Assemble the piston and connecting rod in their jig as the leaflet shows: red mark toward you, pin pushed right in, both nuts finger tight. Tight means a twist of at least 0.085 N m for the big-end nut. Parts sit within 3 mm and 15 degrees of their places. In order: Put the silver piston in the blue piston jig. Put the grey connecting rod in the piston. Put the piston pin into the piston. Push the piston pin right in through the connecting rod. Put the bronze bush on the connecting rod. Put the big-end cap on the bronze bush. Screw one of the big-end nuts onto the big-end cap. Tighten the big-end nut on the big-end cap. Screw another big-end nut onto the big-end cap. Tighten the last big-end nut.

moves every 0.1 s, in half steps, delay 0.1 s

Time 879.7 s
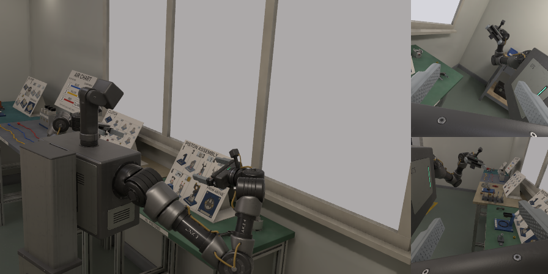C515 R508633643430507571565467568110e535683564 L409633735582507443446474420110e319681757

hold
R500498500 L500498500
R500490500e500490500 L500490500e500490500
R500480500e500480500 L500480500e500480500
R500470500e500468500 L500470500e499468498
R500460500e500460500 L499460498e500460500
R500450500e502454501 L499450498e501452502
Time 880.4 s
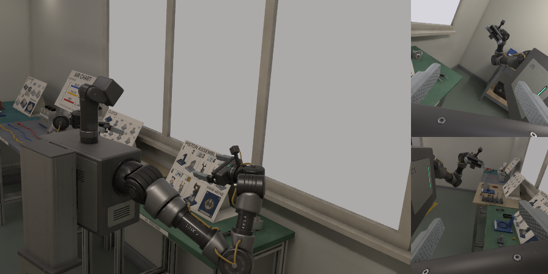C515 R508628643430507571565467568110e535677565 L409628735582507443446474420110e319675757

R500444500e504448501 L500444500e502448506
R500446500e504450501 L500446500e501450504
R500452500e500454500 L500452500e501454502
R498456499e498458501 L500456500e500458500
R498460499e498460499 L500458500e499458498
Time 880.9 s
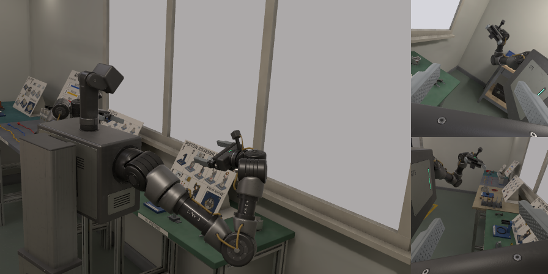C515 R508615643430507571565467568110e536664565 L409615735582507443446474420110e319663758

R500458500e500458500 L500458500e499458498
R500454500e500456500 L500456500e500456500
R500456500e500456500 L500456500e500456500
R500460500e498458501 L498460501e499460498
R500456500e500456500 L498456501e499458498
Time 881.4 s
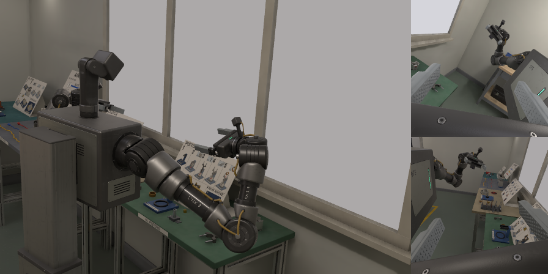C515 R508604643430507571565467568110e536653565 L409604735582507443446474420110e319652758

R500454500e500454500 L500454500e500456500
R500452500e500454500 L500452500e501452502
R500458500e500456500 L500456500e499456498
R500454500e500454500 L500454500e500454500
R500454500e500456500 L499456498e500456500
